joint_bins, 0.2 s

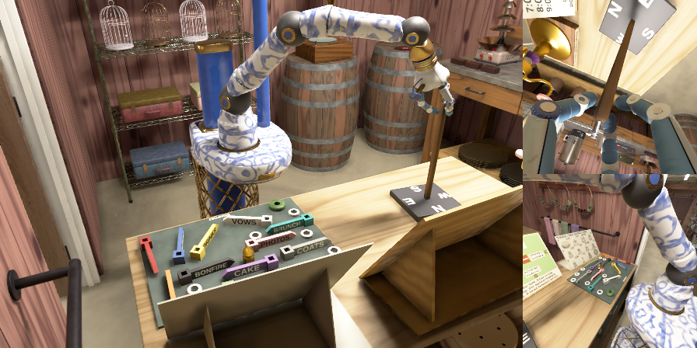R joints -28 38 21 60 6 60 -131, 510 476 326, 8 49 -87, -99 15 0, 25, tips 0 -28 147, 14 9 147, -14 8 147. Torso joints 589. Base. Camera 1335 -412 731, -82 32 -48, 38 92 -4

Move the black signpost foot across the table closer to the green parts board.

129 129 129 134 128 122 126 26 128 131 128 126 127 128 130 127 128 128 128 128 128
